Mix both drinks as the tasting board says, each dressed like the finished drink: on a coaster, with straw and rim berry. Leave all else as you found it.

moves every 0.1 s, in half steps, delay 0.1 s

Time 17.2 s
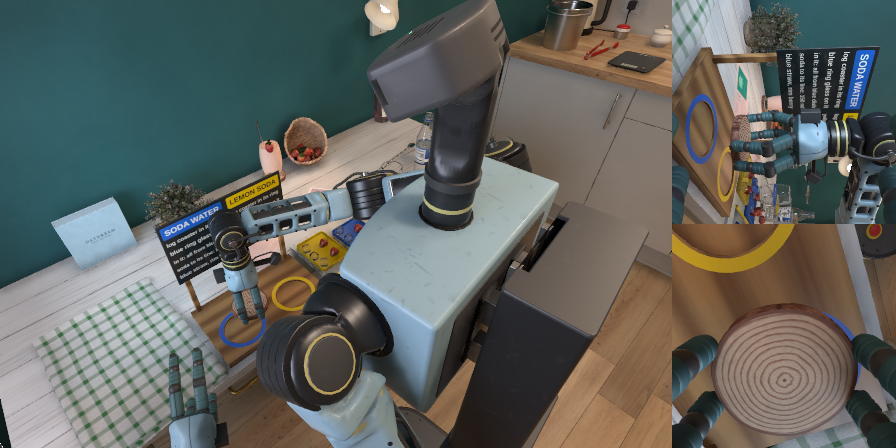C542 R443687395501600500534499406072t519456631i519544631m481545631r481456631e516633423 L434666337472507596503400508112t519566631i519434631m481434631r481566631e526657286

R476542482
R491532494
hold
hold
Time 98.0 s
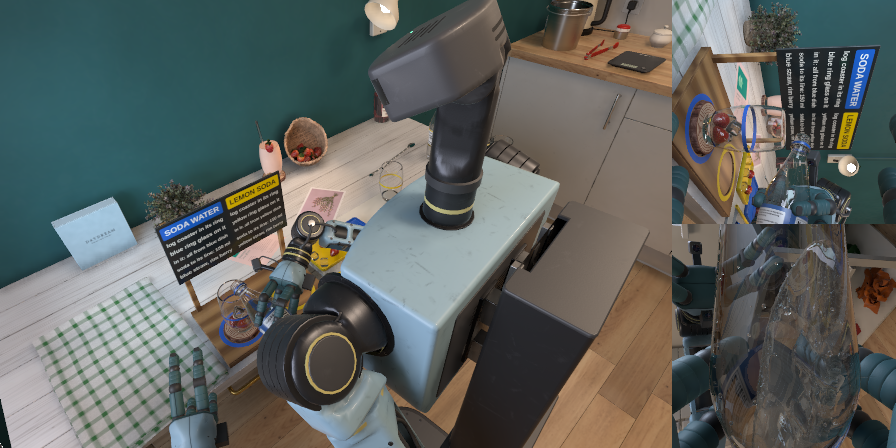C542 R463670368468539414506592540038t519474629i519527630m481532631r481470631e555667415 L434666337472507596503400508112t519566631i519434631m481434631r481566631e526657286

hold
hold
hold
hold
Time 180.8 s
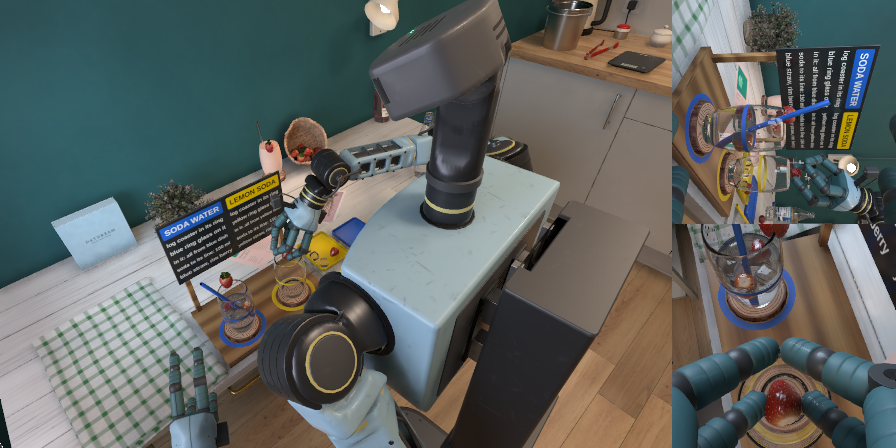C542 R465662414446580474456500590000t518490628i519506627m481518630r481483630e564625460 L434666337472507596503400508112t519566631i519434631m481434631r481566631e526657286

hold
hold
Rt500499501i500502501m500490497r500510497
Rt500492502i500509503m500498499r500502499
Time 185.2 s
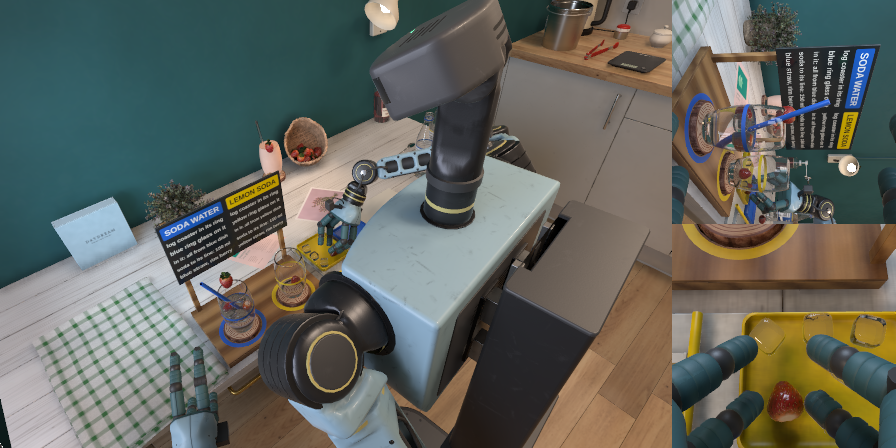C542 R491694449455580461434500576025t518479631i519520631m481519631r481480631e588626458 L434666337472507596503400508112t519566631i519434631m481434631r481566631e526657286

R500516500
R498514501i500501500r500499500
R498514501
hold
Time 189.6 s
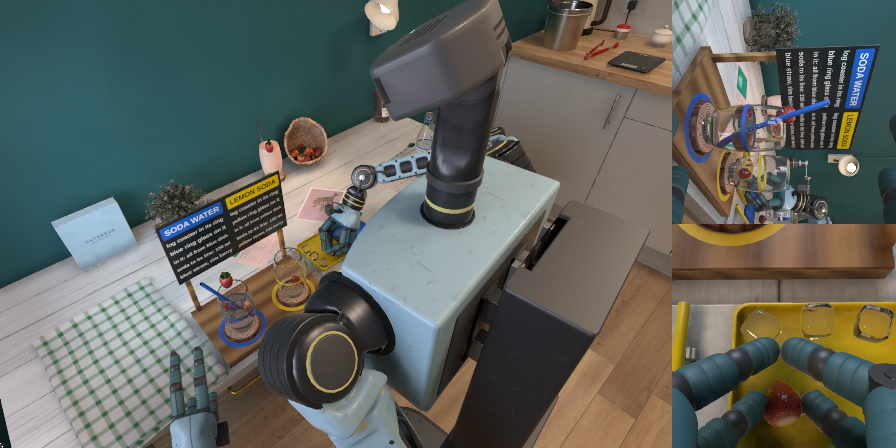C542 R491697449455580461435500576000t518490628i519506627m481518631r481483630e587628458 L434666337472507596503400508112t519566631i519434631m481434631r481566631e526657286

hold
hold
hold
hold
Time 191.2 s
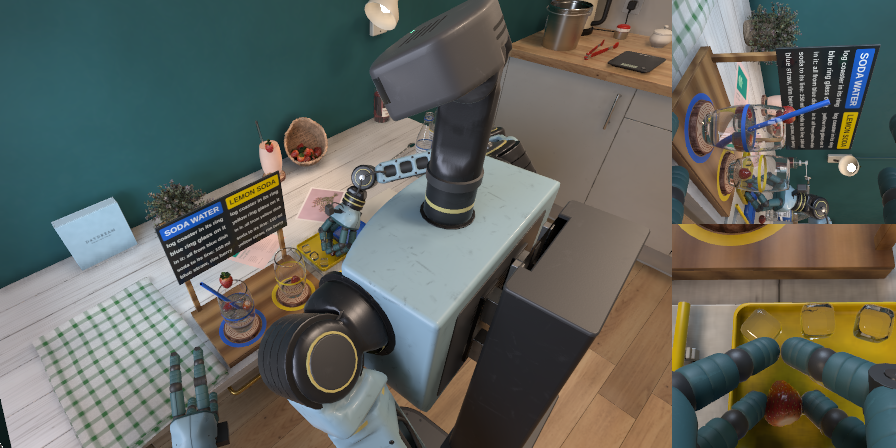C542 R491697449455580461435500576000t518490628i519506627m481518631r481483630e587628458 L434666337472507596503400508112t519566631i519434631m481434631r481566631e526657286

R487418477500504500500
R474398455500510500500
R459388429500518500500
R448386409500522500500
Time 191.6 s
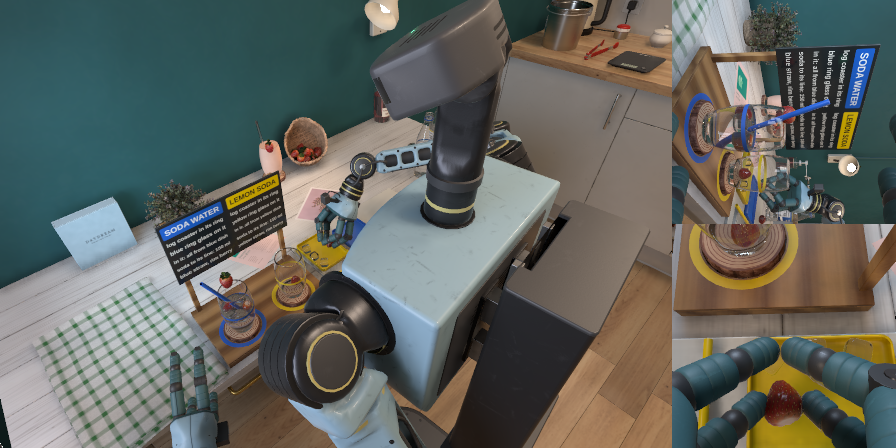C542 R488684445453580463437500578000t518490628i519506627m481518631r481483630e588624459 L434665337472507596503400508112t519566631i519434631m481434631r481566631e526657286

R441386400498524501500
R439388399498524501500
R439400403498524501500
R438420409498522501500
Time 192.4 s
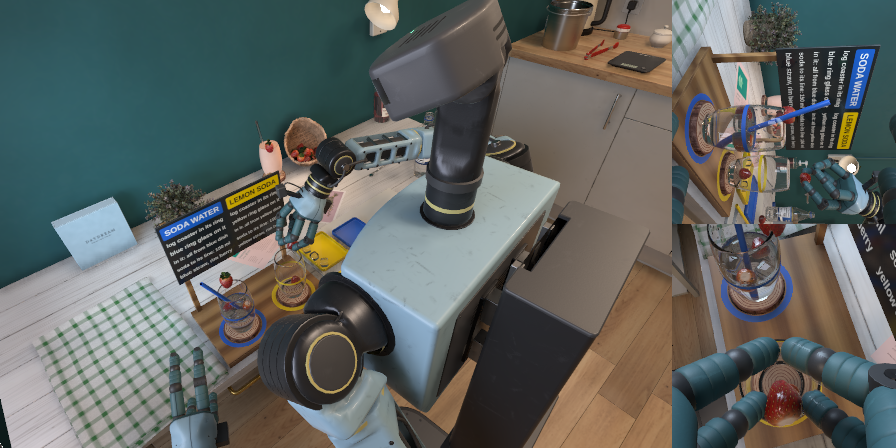C542 R466659415446580474456500590000t518490628i519506627m481518631r481483630e565623461 L434666337472507596503400508112t519566631i519434631m481434631r481566631e526657286

R492528491
hold
hold
hold
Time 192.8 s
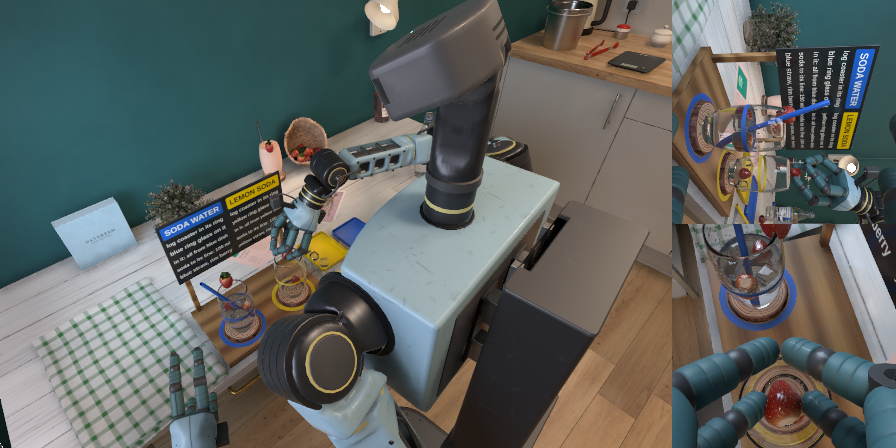C542 R465662414446580473456500590000t518490628i519506627m481518631r481483630e563624461 L434666337472507596503400508112t519566631i519434631m481434631r481566631e526657286

hold
hold
hold
R503500501
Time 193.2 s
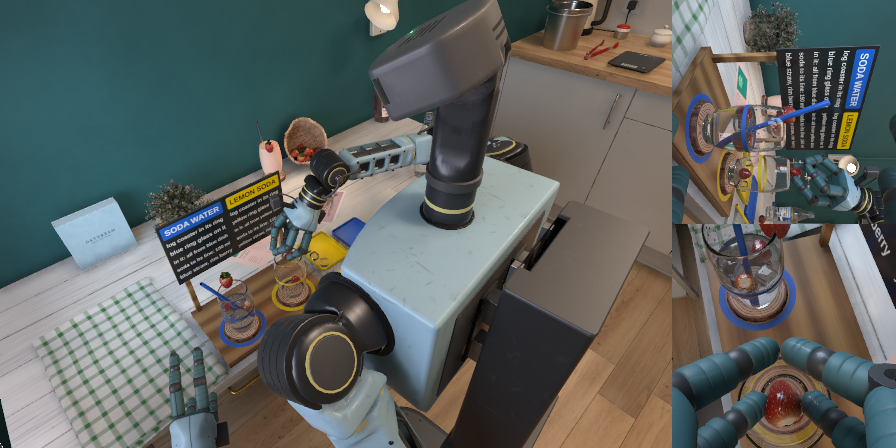C542 R464662414446580473456500590000t518490628i519506627m481518631r481483630e564624461 L434666337472507596503400508112t519566631i519434631m481434631r481566631e526657286

hold
hold
hold
hold
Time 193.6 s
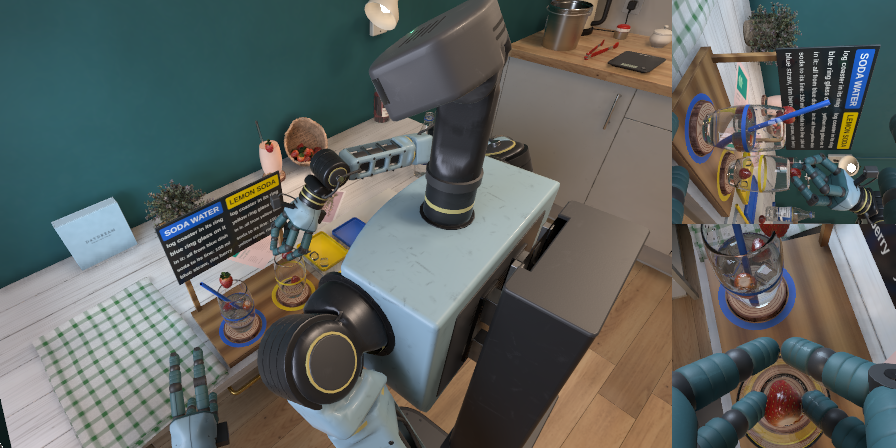C542 R465663415446580473456500590000t518490628i519506627m481518631r481483630e564624461 L434666337472507596503400508112t519566631i519434631m481434631r481566631e526657286

Rt500496501i500505501m500493497r500506498
Rt500488503i500514503m500502500r500497500
Rt500484503i500519504m500509501r500491501
Rt500487502i500516503m500509501r500490501
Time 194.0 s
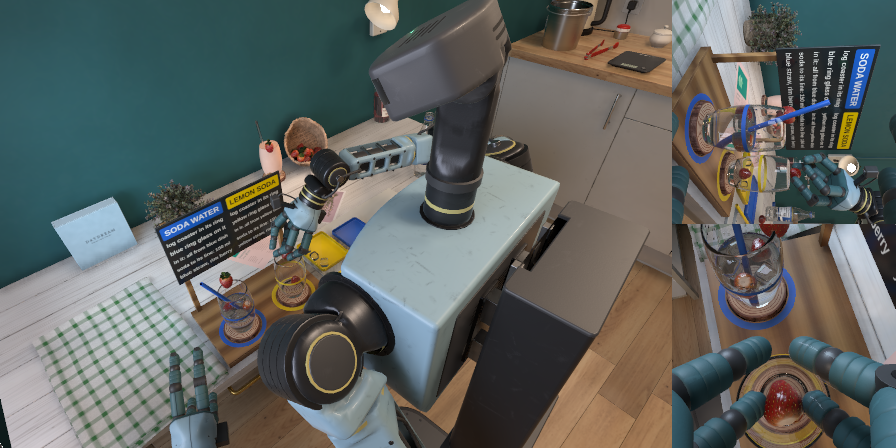C542 R465663415446580473456500590015t518483630i519514629m481519631r481481630e564624461 L434666337472507596503400508112t519566631i519434631m481434631r481566631e526657286

hold
Rm500504500r500496500
hold
R502496499
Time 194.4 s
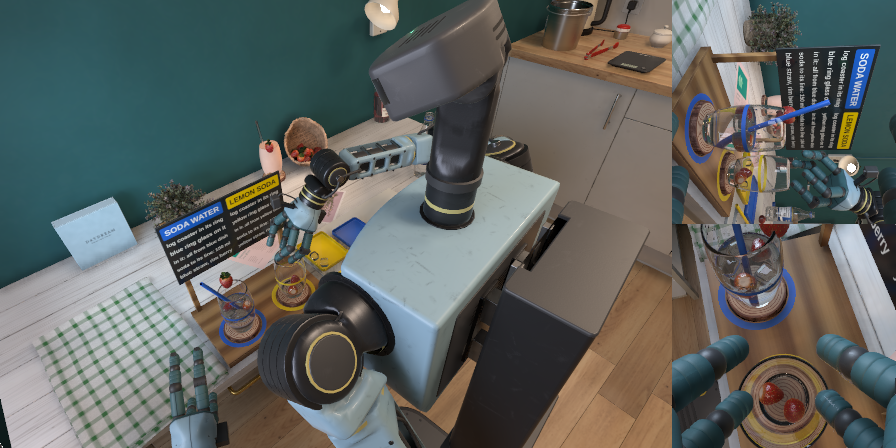C542 R465663415446580473456500590037t518473631i519526631m481527631r481473631e564624461 L434666337472507596503400508112t519566631i519434631m481434631r481566631e526657286

R507480503i500501500
R515466512500502500500t500505500i500495500m500495500r500505500
R534468535500510500500
R549484561502520499500t500505500i500495500m500495500r500505500
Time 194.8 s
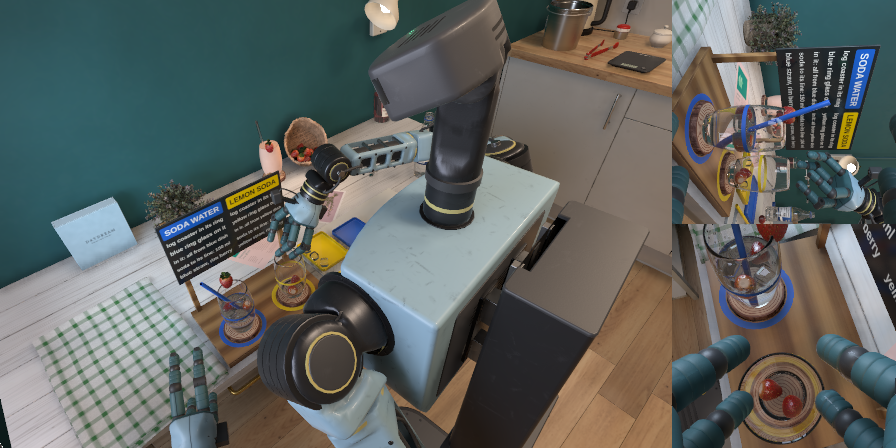C542 R466659416446580474456500590033t518475631i519525631m481526631r481475631e565623461 L434666337472507596503400508112t519566631i519434631m481434631r481566631e526657286

R564512587501532497500i500497499m500497499
R569540598501538497500t500505499i500492498m500492498r500508498
R565574592500542500500t500502499i500497499m500497499r500503499
R553600575500542500500t500499500i500501500m500500501r500500501
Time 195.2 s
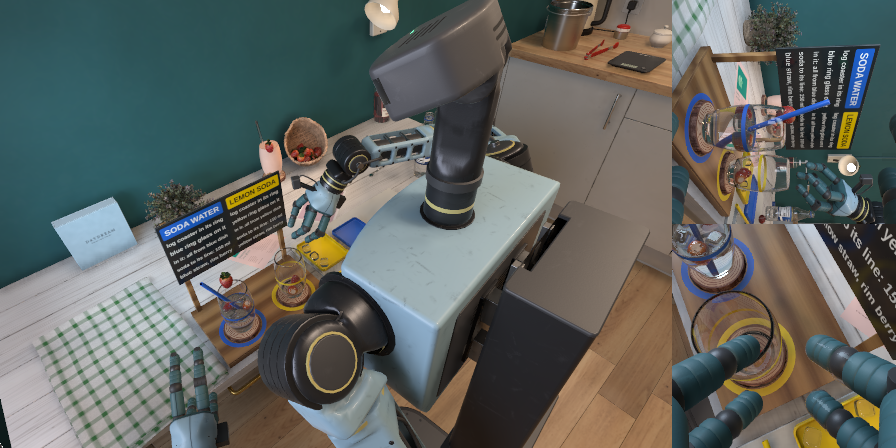C542 R476662431443580484474500597022t518480631i519518630m481519630r481481630e579620462 L434666337472507596503400508112t519566631i519434631m481434631r481566631e526657285

R540610552501538502500t500498501i500503501m500502501r500498501
R529606536501532502500r500498501
R518584519501522502500
R510564508
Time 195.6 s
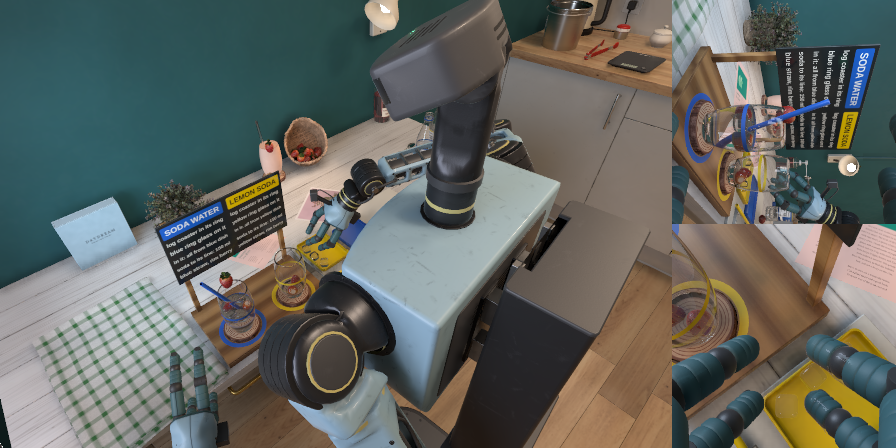C542 R483680441440580497495500600025t518479631i519520631m481520631r481480631e589623459 L434665337472507596503400508112t519566631i519434631m481434631r481566631e526657285

R504536502
hold
hold
hold
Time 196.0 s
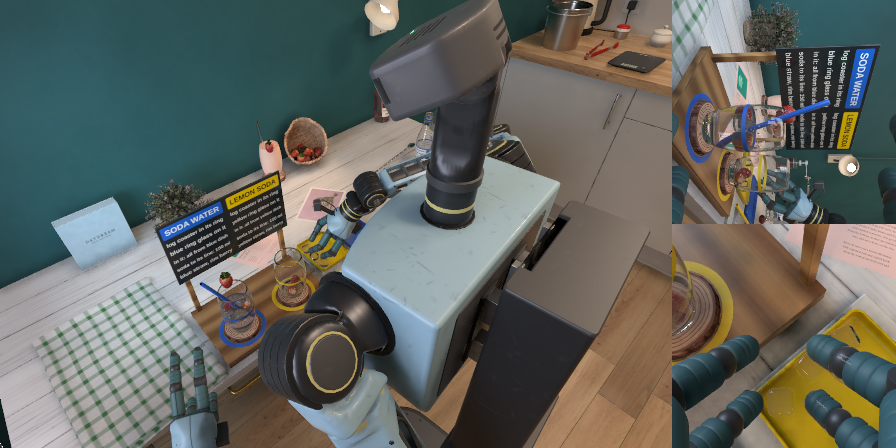C542 R483687441440580499499500600025t518479631i519520631m481520631r481480631e590626458 L434666337472507596503400508112t519566631i519434631m481434631r481566631e526657286

hold
hold
hold
R499498498
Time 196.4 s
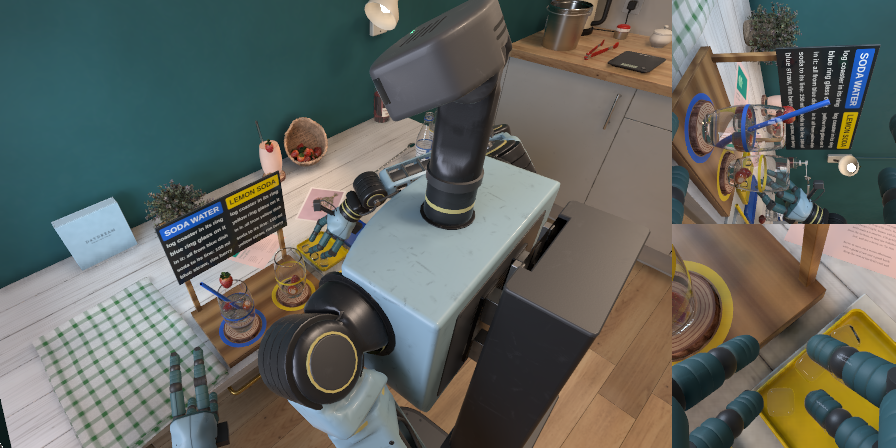C542 R484687441440580499499500600025t518479631i519520631m481520631r481480631e590626458 L434666337472507596503400508112t519566631i519434631m481434631r481566631e526657286

hold
hold
hold
R501518497
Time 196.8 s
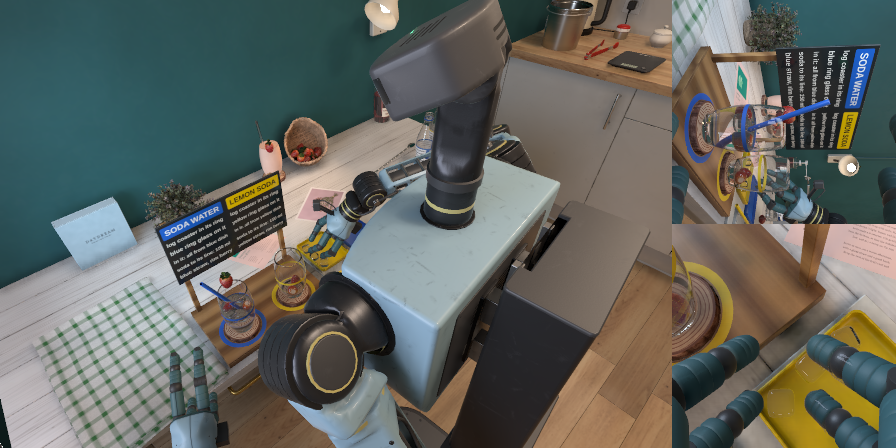C542 R483686441440580499499500600025t518479631i519520631m481520631r481480631e589626458 L434666337472507596503400508112t519566631i519434631m481434631r481566631e526657286

R501536497
R502544499
R501540502
R501528504
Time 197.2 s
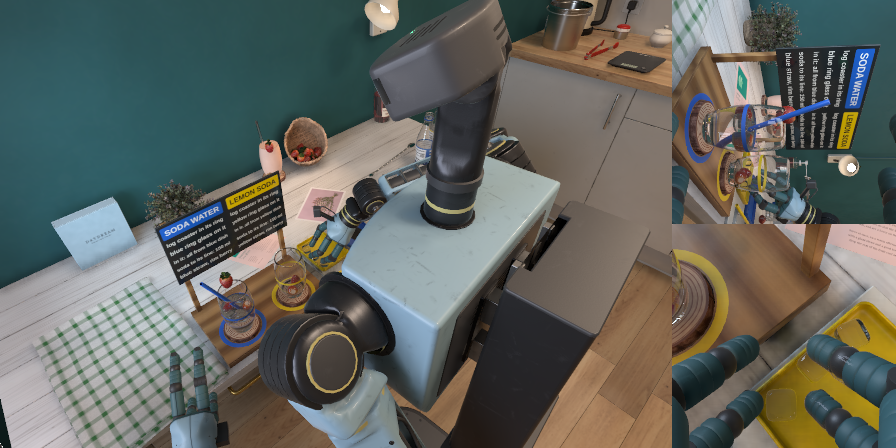C542 R483692441440580499498500600025t518479631i519520631m481520631r481480631e589628457 L434666337472507596503400508112t519566631i519434631m481434631r481566631e526657286

R500520507
R500516507
R502514506
R501510504
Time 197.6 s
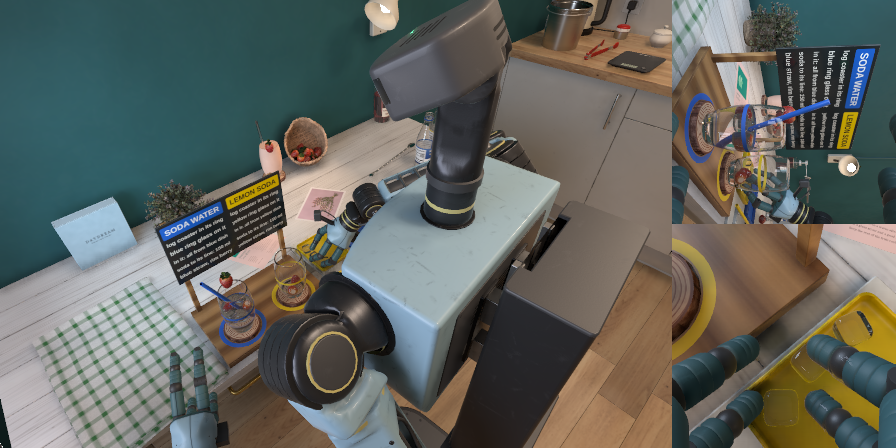C542 R483696443440580499499500600025t518479631i519520631m481520631r481480631e588630457 L434666337472507596503400508112t519566631i519434631m481434631r481566631e526657286

R501504502
hold
Rt500506500i500496500m500495500r500505500
hold
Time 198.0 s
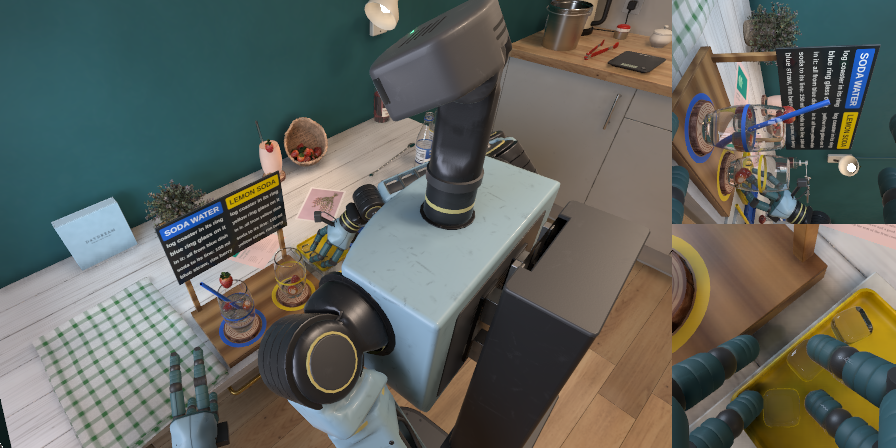C542 R483697443440580499498500600025t518479631i519520631m481520631r481480631e588630457 L434666337472507596503400508112t519566631i519434631m481434631r481566631e526657286

Rt500506500i500496500m500495500r500505500
Ri500496500m500500499r500501500
Rt500503499i500497499m500495498r500505498
Rt500506497i500492497m500489496r500511496
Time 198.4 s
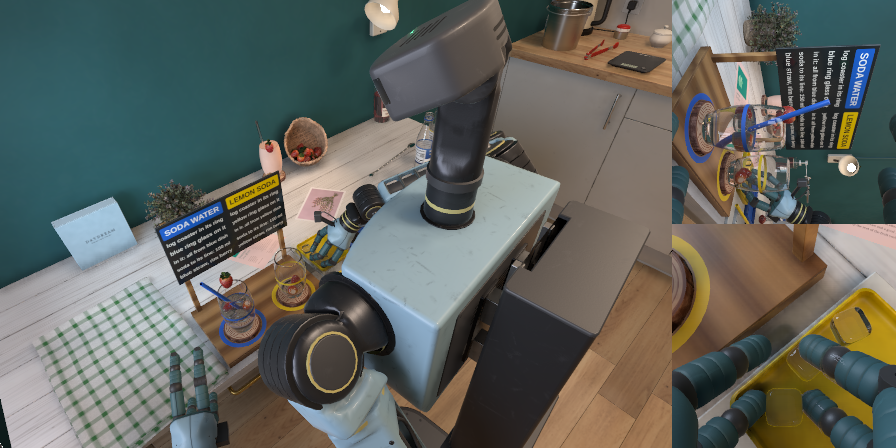C542 R483697443440580499499500600014t518486631i519515631m481518631r481482632e588630457 L434666337472507596503400508112t519566631i519434631m481434631r481566631e526657286

Rt500509496i500487494m500483494r500517493
Ri500488495m500483494
Rt500504498
Rt500499500i500499500m500488496r500512495
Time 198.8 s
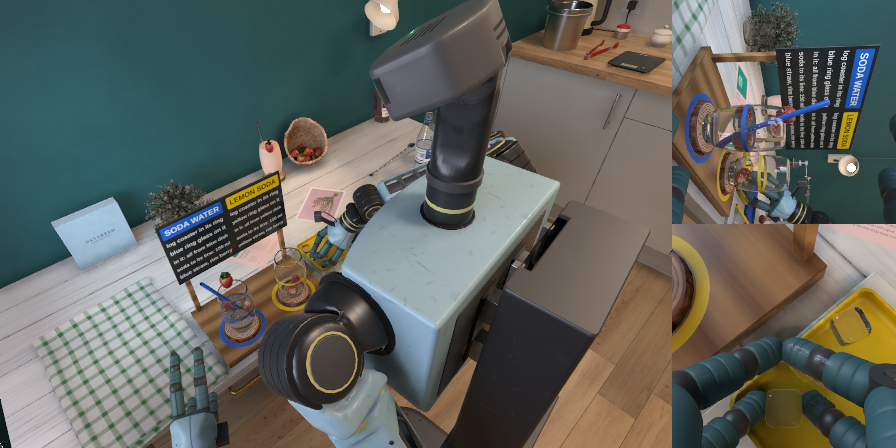C542 R483697443440580499499500600000t518493628i519506627m481516631r481483631e588630457 L434666337472507596503400508112t519566631i519434631m481434631r481566631e526657286

Rt500495502i500508503m500496499r500505499
Rt500495502
R502496499t500498500i500503501m500492497r500508497
R502478499t500504498i500494497m500486494r500515494
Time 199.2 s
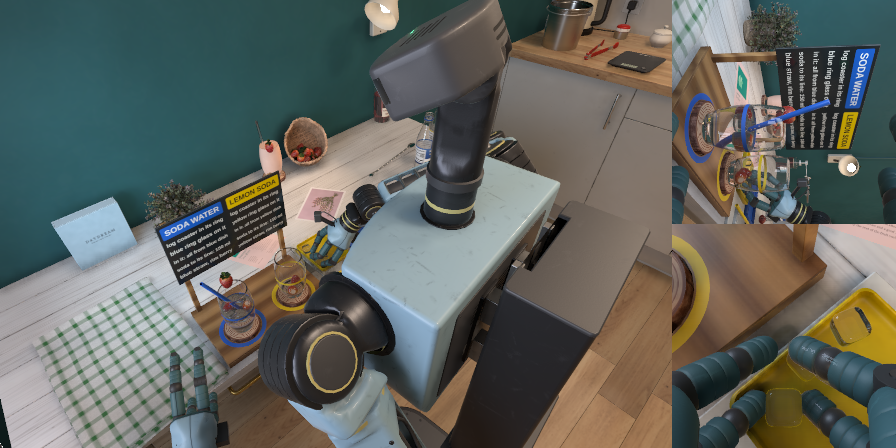C542 R483697443440580499499500600007t518489630i519512629m481517631r481483631e588630457 L434666337472507596503400508112t519566631i519434631m481434631r481566631e526657286

R501452497500498500500t500507497i500490496m500483493r500517493
R495418489500492500500
R490394478501482497500t500503499m500484494e495456518
R480376460501470497500t500496502i500505502m500493498r500507498
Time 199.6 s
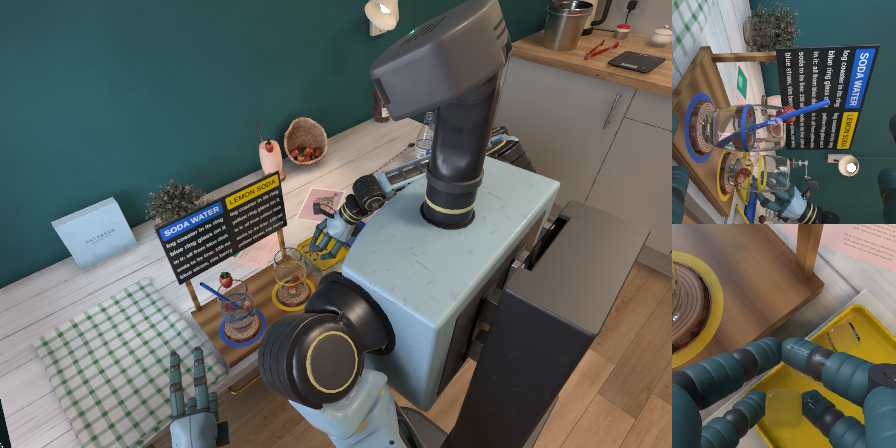C542 R483688443440580498496500600000t518493628i519506627m481516631r481483631e589627457 L434666337472507596503400508112t519566631i519434631m481434631r481566631e526657286

R474370440501460497500t500495503i500508503m500496499r500505499
R463374421500454500500t500495502
R456386407498452501500t500501499i500499499m500490496r500511496
R449410404498458501500t500507497i500490496m500484494r500517493
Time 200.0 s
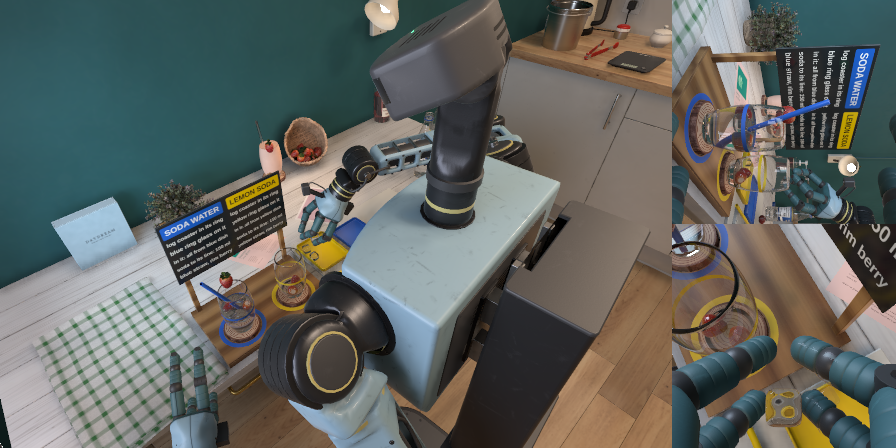C542 R478666432442580485474499597008t518488630i519512629m481517631r481483631e585621461 L434666337472507596503400508112t519566631i519434631m481434631r481566631e526657286

R447440411498466501500m500484493r500517493
R446478428t500504498i500493497
R449510446t500499500i500499500m500488495r500512495
R462530465t500495502i500508503m500496499r500505499
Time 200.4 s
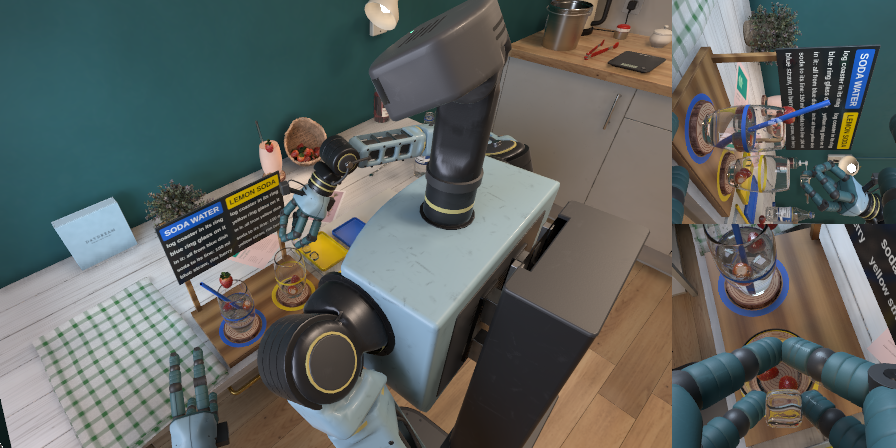C542 R469657418446580474457500590000t518493628i519506627m481516631r481484631e570621462 L434666337472507596503400508112t519566631i519434631m481434631r481566631e526657286

R478536481t500495502
R493526493t500498501i500504502m500493498r500507498
R501514497t500504498i500494497m500487495r500514494
Rt500507497i500490495m500483493r500517493
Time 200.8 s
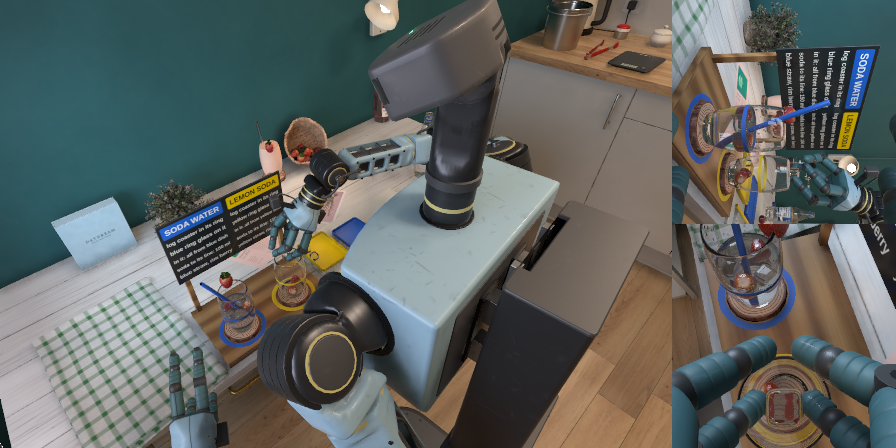C542 R464663414446580474456500590007t518489630i519512629m481517631r481483631e563624461 L434666337472507596503400508112t519566631i519434631m481434631r481566631e526657286

Ri500491496
Rt500503499i500495498
Rt500499501i500500501m500488496r500512496
Rt500495502i500505502m500493498r500507498
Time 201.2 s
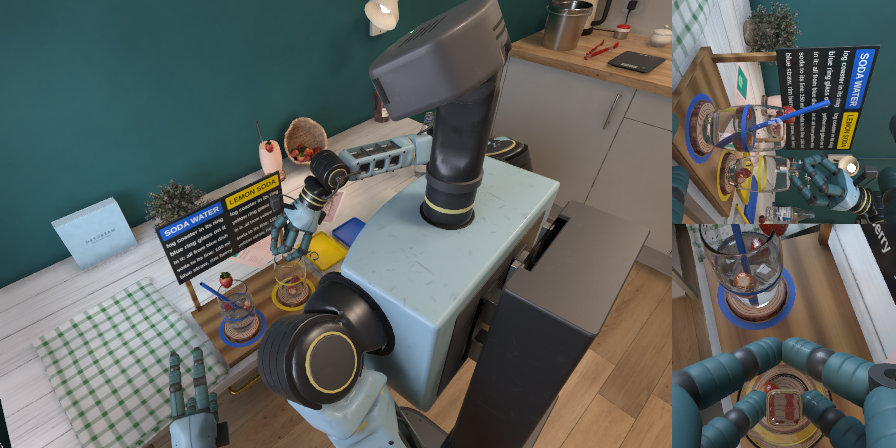C542 R465663414446580474457500590000t518493628i519506627m481516631r481484631e564625461 L434666337472507596503400508112t519566631i519434631m481434631r481566631e526657286

Rt500487502i500514503m500503499r500497499
Rt500482502i500519503m500510500r500490500
Ri500517502m500510500r500489500
hold
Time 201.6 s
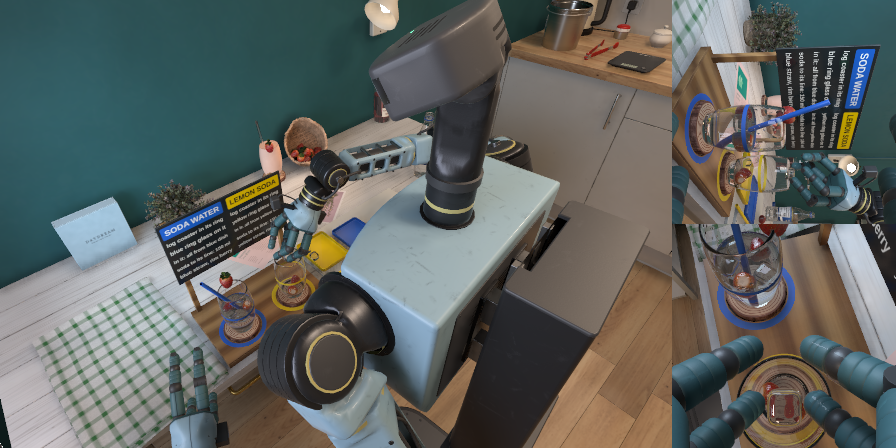C542 R465663414446580474457500590030t518476631i519522630m481524631r481477631e564625461 L434666337472507596503400508112t519566631i519434631m481434631r481566631e526657286

Rr500496500
hold
R502496499
R507480503
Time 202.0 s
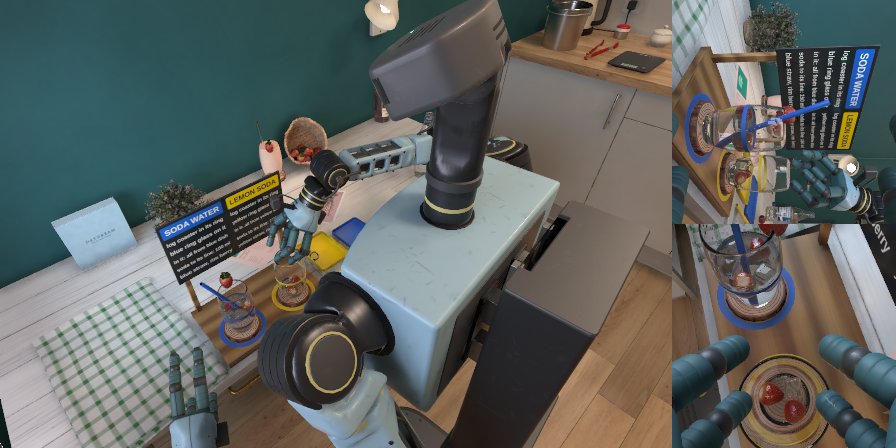C542 R465663414446580474457500590037t518474631i519527630m481527631r481473631e564625461 L434666337472507596503400508112t519566631i519434631m481434631r481566631e526657286

R515464512500498500500t500504500i500496500m500496500r500505500
R538464535500492500500
R562480559500482500500t500504500m500496500r500505500
R578510587502474499500t500501500
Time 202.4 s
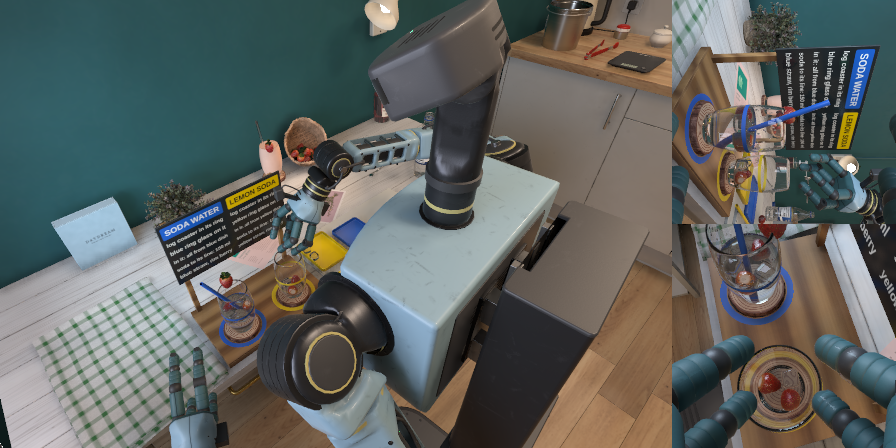C542 R468658418447580473454500589031t518477631i519524630m481524631r481476631e566622462 L434666337472507596503400508112t519566631i519434631m481434631r481566631e526657286

R580538600502470499500t500504499i500493499m500492498r500507498
R555574603500468500500t500501500i500498500m500498500r500503500
R525600594500466500500t500505499i500493498m500492498r500508498
R494610577498468501500t500499501i500502501m500502501r500497501
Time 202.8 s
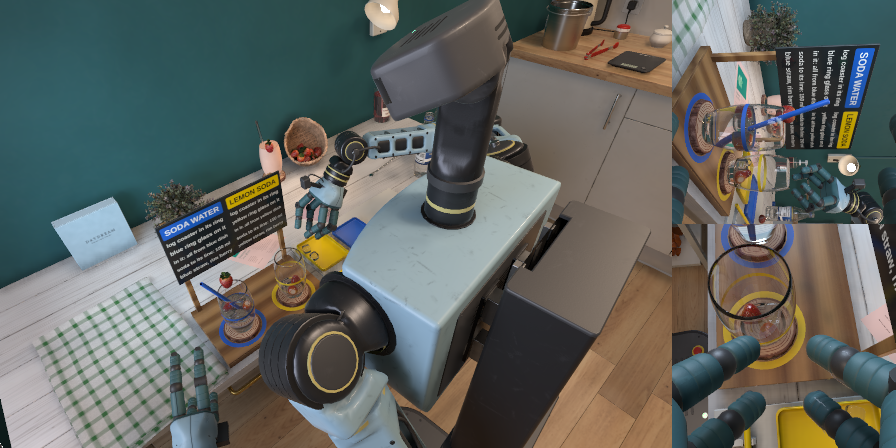C542 R480666434452580464439500580025t518479630i519520630m481519630r481481630e582620462 L434665337472507596503400508112t519566631i519434631m481434631r481566631e526657286

R480606557500472500500t500498501m500503501
R480588535
R490566517
R496538505
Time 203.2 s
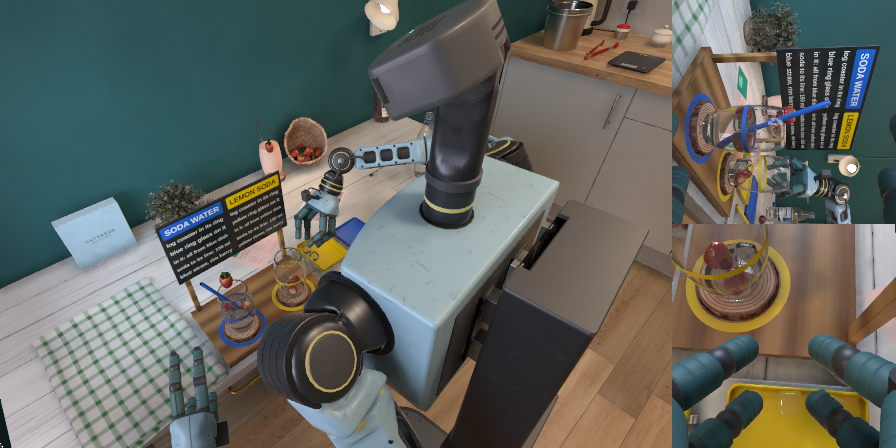C542 R477683444458579456428501570027t518478631i519521631m481521631r481479631e576627460 L434666337472507596503400508112t519566631i519434631m481434631r481566631e526657286

hold
hold
hold
hold
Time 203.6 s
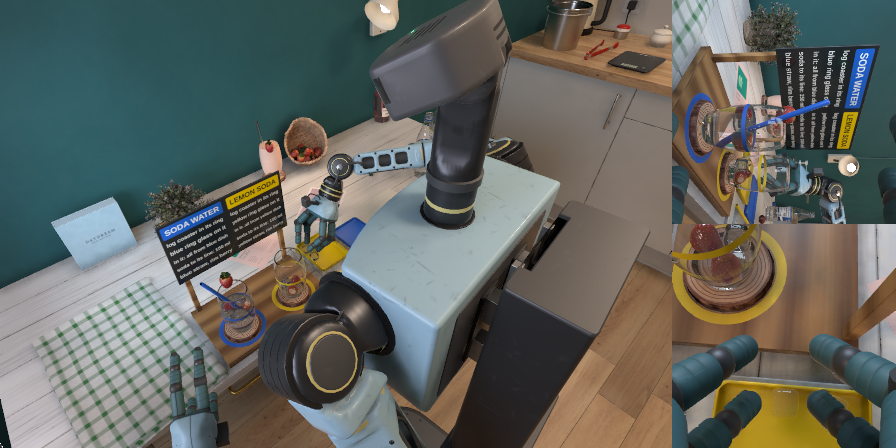C542 R477687445458580457428500570027t518478631i519522631m481522631r481478631e575629459 L434666337472507596503400508112t519566631i519434631m481434631r481566631e526657286

R502514499
R502530499
R502542499e492510496
R502544499
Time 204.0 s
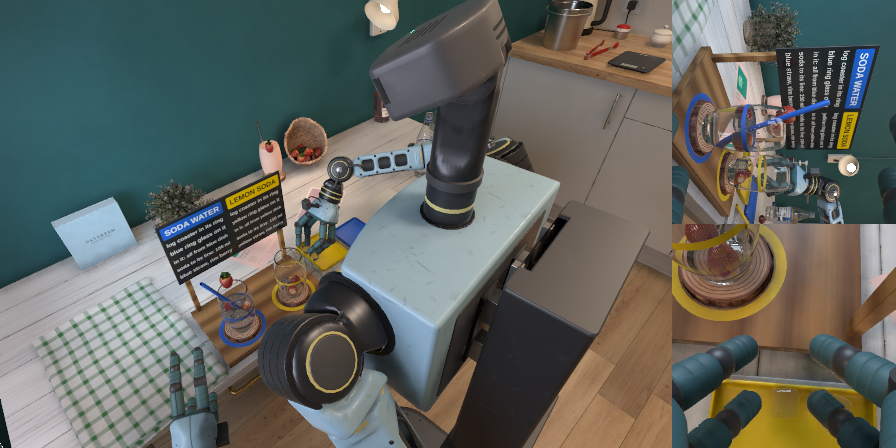C542 R477690445458580457428500570027t518478631i519522631m481522631r481478631e575629459 L434666337472507596503400508112t519566631i519434631m481434631r481566631e526657286

R502538499
R502532499
hold
hold
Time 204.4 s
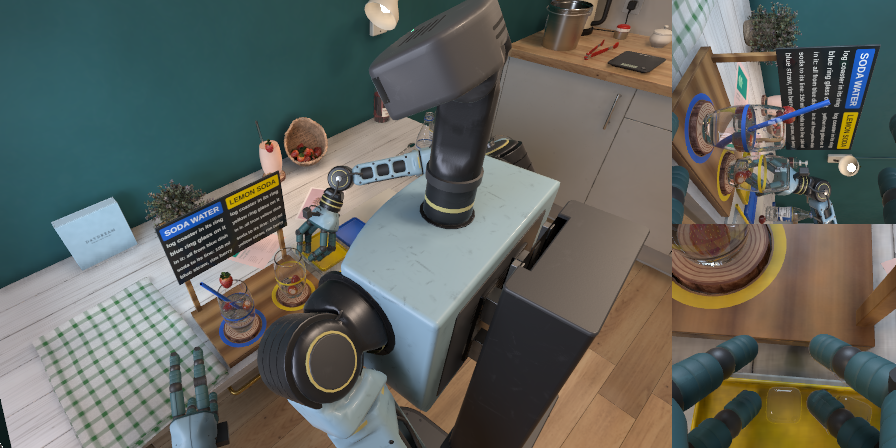C542 R477696445458580457428500570028t518478631i519522631m481522631r481478631e573631458 L434666337472507596503400508112t519566631i519434631m481434631r481566631e526656286

R501502497
Rt500505500i500495500m500495500r500505500
hold
Rt500505500i500495500r500505500
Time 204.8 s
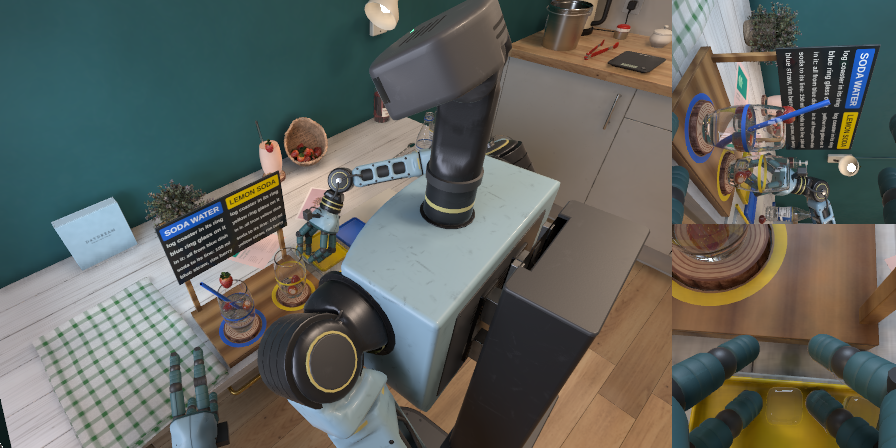C542 R477697445458580457428500570023t518480631i519520631m481520631r481480631e573632458 L434666337472507596503400508112t519566631i519434631m481434631r481566631e526656286

Rt500505500i500495500m500495500r500505500
Rt500502499i500497499m500497499r500503499
Rt500504498i500493497m500492497r500508497
Rt500507496i500488495m500486494r500514494
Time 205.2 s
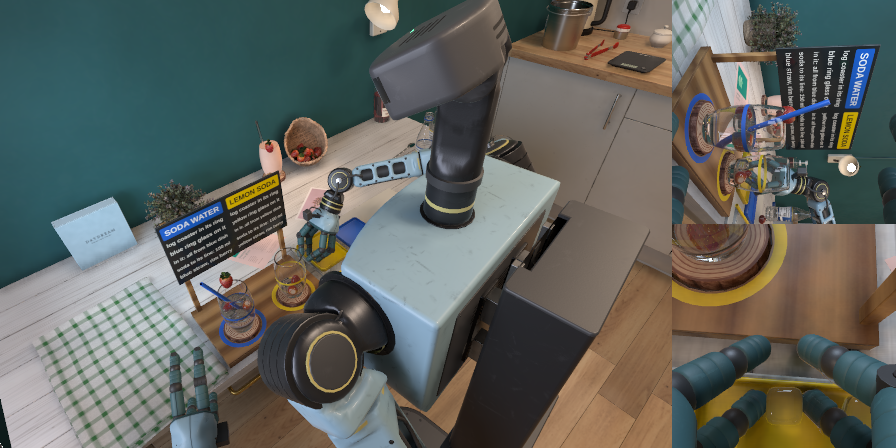C542 R477697445458580457428500570013t518485631i519515631m481518631r481483631e573632458 L434666337472507596503400508112t519566631i519434631m481434631r481566631e526656286

Rt500508497i500488495m500484494r500516494
Rr500515494
Rt500502499i500496498m500485494r500515494
Rt500499501i500501501m500489496r500511496
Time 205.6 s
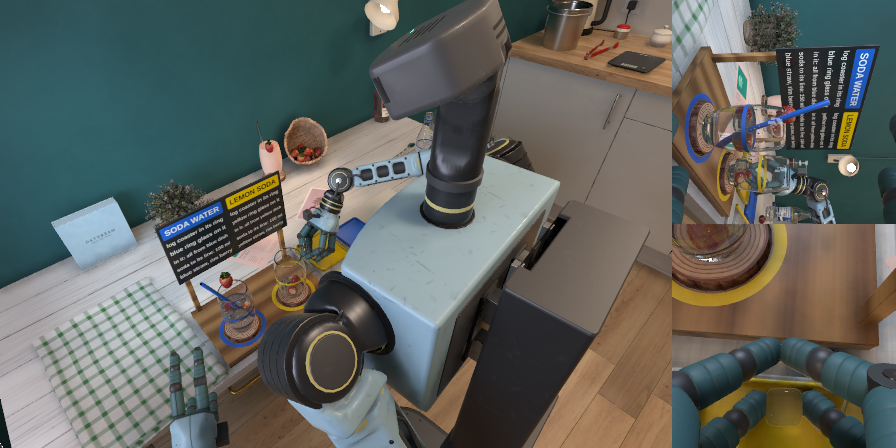C542 R477697445458580457428500570000t518492628i519505627m481516631r481484631e573632458 L434666337472507596503400508112t519566631i519434631m481434631r481566631e526656286

Rt500494502i500508503m500497499r500503499
R502494499
R502476499t500499500i500501500m500491497r500509497
R504452495t500506498i500492496m500484494r500516494
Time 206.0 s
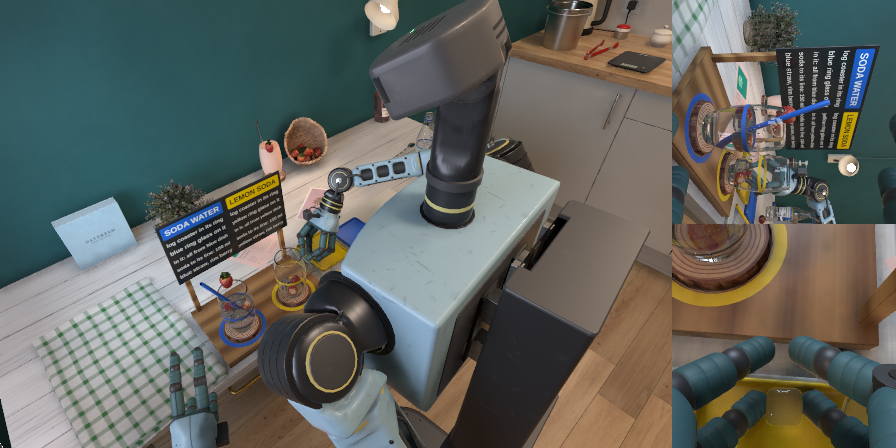C542 R477697445458580457428500570008t518487630i519511629m481517631r481483631e573632458 L434666337472507596503400508112t519566631i519434631m481434631r481566631e526656286

R507422478500506500500
R514398457500514500500
R523382431500522500500i500497499
R527376412500528500500t500496502i500506503m500494498r500506498
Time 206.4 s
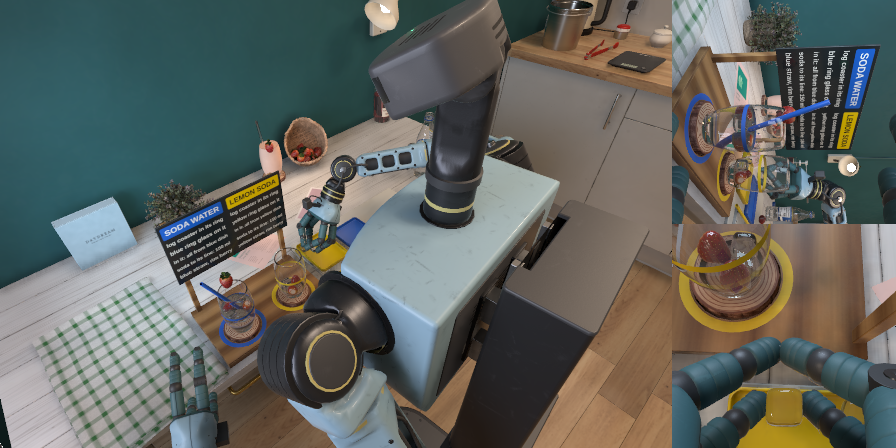C542 R478683440456580460432500573000t518492628i519505626m481516631r481484631e577627460 L434666337472507596503400508112t519566631i519434631m481434631r481566631e526656286

R514376403499534498500t500494502i500508503m500497499r500503499
R491380405497536499500t500496501i500505502m500494498r500506498
R455404417497532499500t500502498i500496498m500488495r500513495
R428434433498526501500t500506497i500491496m500484494r500516494
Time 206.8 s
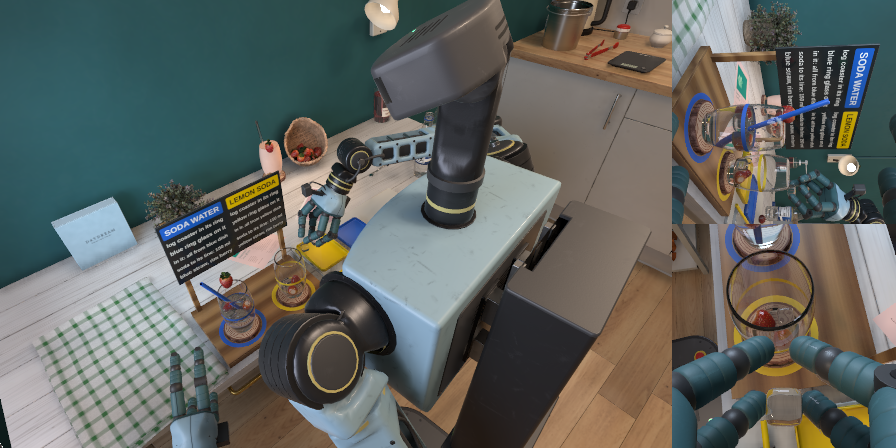C542 R480662425449580469448500585007t518487630i519511629m481517631r481483631e582620461 L434665337472507596503400508112t519566631i519434631m481434631r481566631e526657286

R420476446498516501500e405510502
R431510455t500503499m500485494
R456532467t500499501i500501501m500489496r500511496
R477536480t500494503i500508504m500497499r500503499
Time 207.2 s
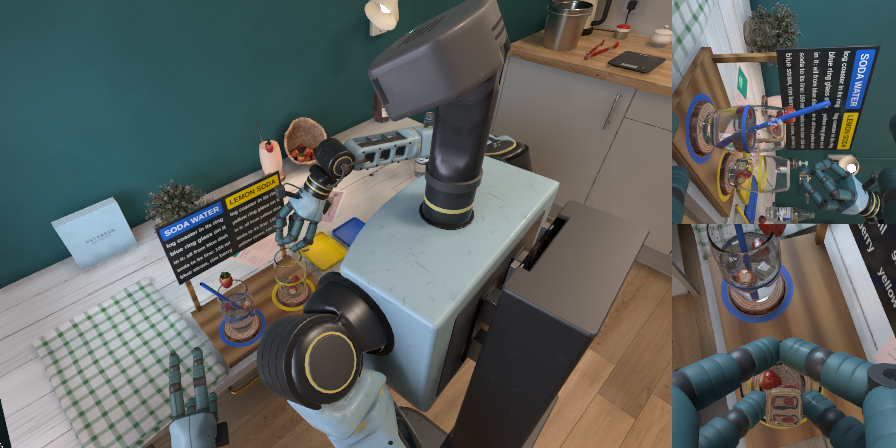C542 R467659416447580474456500590000t518492628i519505626m481516630r481484631e567621462 L434666337472507596503400508112t519566631i519434631m481434631r481566631e526657286

R492528491i500508503
Rt500499500i500501500m500491497r500509497
Rt500506497i500492496m500485494r500516494
Rt500507497m500484494
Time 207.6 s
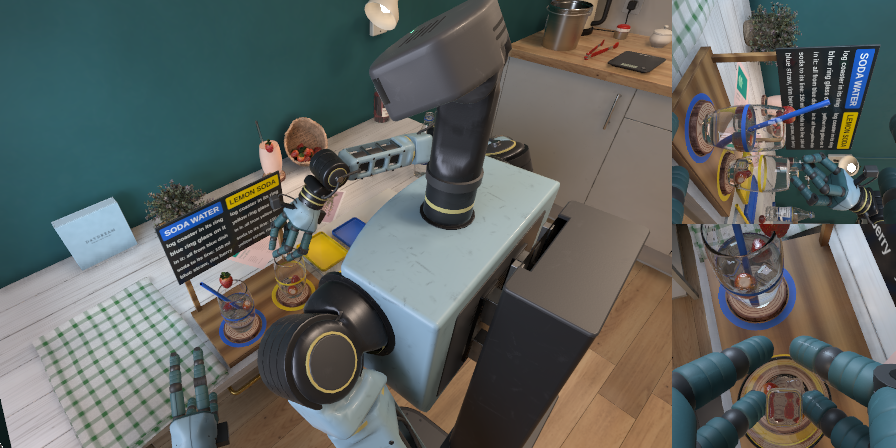C542 R464663414446580473456500590003t518489629i519508628m481517630r481483631e563624461 L434666337472507596503400508112t519566631i519434631m481434631r481566631e526657286

hold
Ri500497499m500485494
Rt500496502i500506502m500494498r500506498
R504500499t500494502i500508503m500497499r500503499
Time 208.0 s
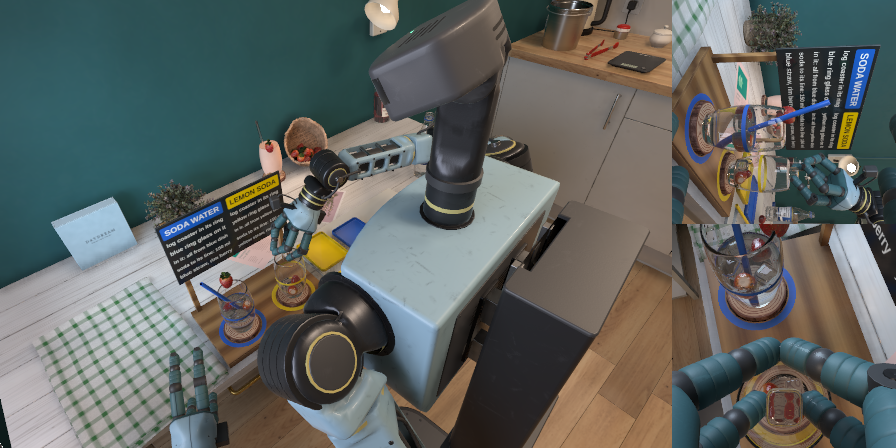C542 R464663414446580473456500590000t518492628i519505627m481516630r481484631e563624461 L434666337472507596503400508112t519566631i519434631m481434631r481566631e526657286

hold
Rt500501500i500499500m500491497r500510497
Rt500506498i500491496m500484494r500516494
hold
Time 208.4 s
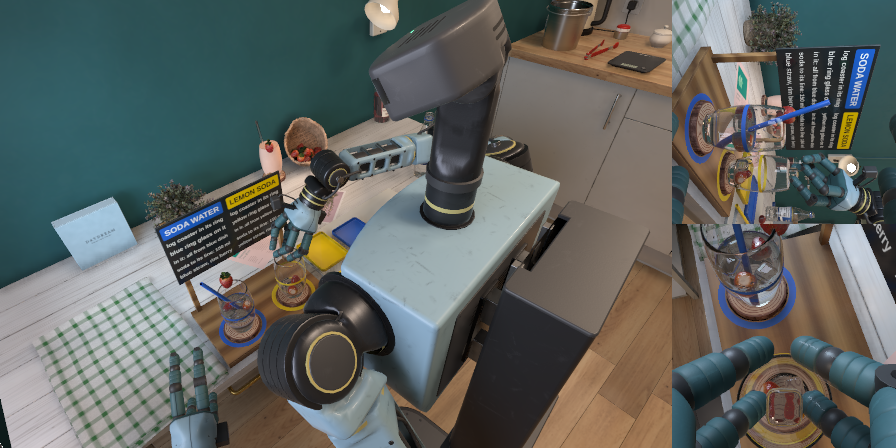C542 R465663414446580473456500590006t518488629i519510629m481517631r481484631e564624461 L434666337472507596503400508112t519566631i519434631m481434631r481566631e526657286

Rt500504498
Ri500497499
Rt500500499i500499500m500487495r500513495
Rt500492502i500508503m500496498r500504498
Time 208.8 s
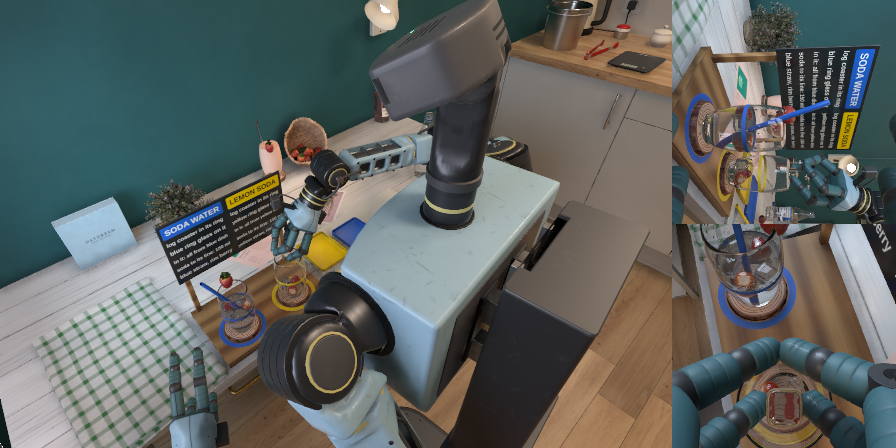C542 R465663414446580473456500590000t518492628i519505626m481517630r481484631e564624461 L434666337472507596503400508112t519566631i519434631m481434631r481566631e526657286

Rt500484503i500518504m500507500r500493500
Rt500483503i500521504m500510500r500489500
Rm500511501r500489501
Rm500506500r500493500
